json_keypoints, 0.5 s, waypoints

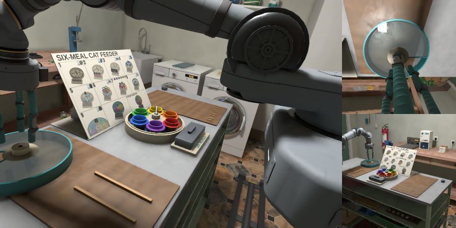R 737 128 100, 9 3 -100, -74 67 -4, 57. Base. Camera 208 408 409, 33 -86 -39, -90 -41 13
{"arm": {"points": [726.2, 123.7, 219.3, 765.3, 101.8, 101.5, 708.0, 153.6, 98.2]}, "base": [0.0, 0.0, 0.000]}

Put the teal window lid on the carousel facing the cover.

{"arm": {"points": [724.3, 124.1, 186.8, 764.2, 101.9, 69.3, 706.9, 153.7, 65.5]}, "base": [0.0, -0.2, 0.000]}
